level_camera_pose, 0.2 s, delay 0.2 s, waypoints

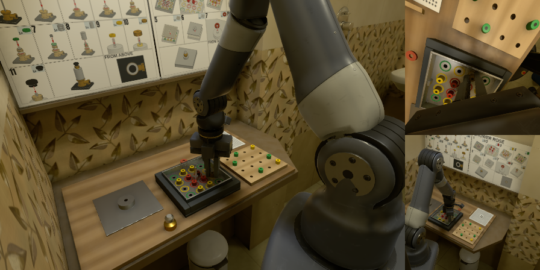R 9 441 595, 0 100 0, 96 0 -28, 13. Base. Camera 492, -2 47 88, 100 5 0
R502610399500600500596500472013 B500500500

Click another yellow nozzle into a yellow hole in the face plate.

R502611399500600500596500473021
